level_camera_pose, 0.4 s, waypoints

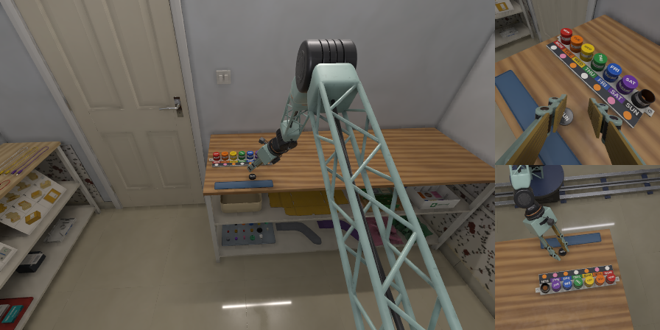R 39 803 999, -40 81 42, 72 -1 70, 50. Camera 870, 0 62 78, 100 0 0
R510701500460581542572499570050

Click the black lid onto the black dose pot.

R508704493460582541571500570050
